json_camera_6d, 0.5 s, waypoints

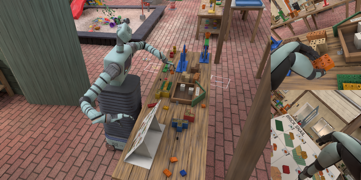R -57 215 1307, 67 57 48, 74 -57 -35, 81, tips 13 -10 103, 18 89 104, 3 90 105. L 378 -196 2047, 13 97 22, -98 16 -9, 26, tips 13 -20 104, 20 -59 105, 6 -58 105. Base. Camera 1946, -7 -80 -59
{"right": {"position": [-0.057, 0.215, 1.307], "rotation": [-0.076, -0.589, 0.805, 0.740, -0.574, -0.351], "gripper": 0.081, "thumb": [0.013, -0.010, 0.103], "index": [0.018, 0.089, 0.104], "middle": [0.003, 0.090, 0.105]}, "left": {"position": [0.378, -0.196, 2.047], "rotation": [0.123, 0.208, -0.970, -0.983, 0.157, -0.091], "gripper": 0.026, "thumb": [0.013, -0.020, 0.104], "index": [0.020, -0.059, 0.105], "middle": [0.006, -0.058, 0.105]}, "base": [0.000, 0.000, 0.000]}

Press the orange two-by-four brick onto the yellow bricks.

{"right": {"position": [-0.057, 0.215, 1.307], "rotation": [-0.067, -0.590, 0.805, 0.740, -0.571, -0.356], "gripper": 0.081, "thumb": [0.013, -0.010, 0.103], "index": [0.018, 0.089, 0.104], "middle": [0.003, 0.090, 0.105]}, "left": {"position": [0.319, -0.125, 1.975], "rotation": [-0.215, 0.223, -0.951, -0.977, -0.064, 0.205], "gripper": 0.011, "thumb": [0.015, -0.037, 0.099], "index": [0.019, -0.051, 0.103], "middle": [0.005, -0.050, 0.102]}, "base": [0.000, 0.000, 0.000]}
